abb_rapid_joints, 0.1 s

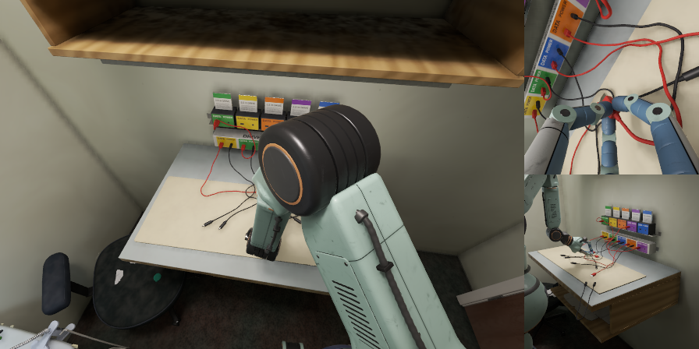R joints -41 43 128 -132 55 -10, 467 235 898, 83 -5 -56, -56 -2 -83, 7, tips 0 -7 143, 12 2 145, -14 4 146. Torso joints 306. Base. Head 8 50. Camera 46 221 1555, 64 9 -77, 14 -99 0
MoveAbsJ [-41.0,43.1,127.8,-131.9,55.1,-10.1], vmax, fine, tool0;
g_MoveTo 6.7;
Set_thumb [0.0,-6.8,143.1];
Set_index [12.0,2.3,145.0];
Set_middle [-14.4,4.1,146.2];
Set_torso [306.2];
Set_base [0.0,0.0,0.0];
Set_head [8.1,49.9];

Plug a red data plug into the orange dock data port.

MoveAbsJ [-42.4,41.3,125.5,-128.1,52.7,-14.2], vmax, fine, tool0;
g_MoveTo 0.0;
Set_thumb [0.0,0.2,139.0];
Set_index [-6.0,-3.8,135.0];
Set_middle [4.7,-3.7,135.2];
